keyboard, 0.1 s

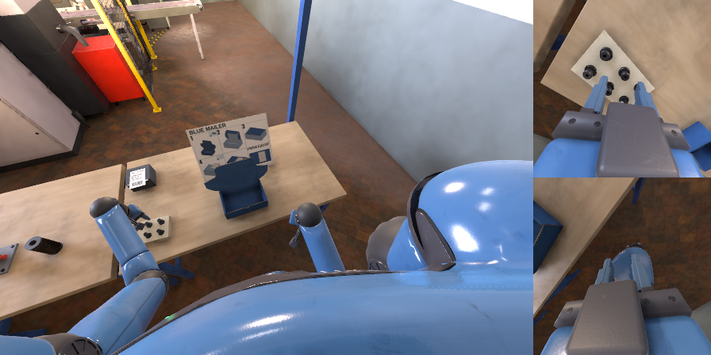R 140 724 261, 7 97 24, 96 0 -29, 34. L -560 783 285, -9 99 13, 62 -5 79, 51. Base. Head -17 56. Camera 881, 0 83 56, 100 0 0

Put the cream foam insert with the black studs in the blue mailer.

L> s1 q4 l1 z33
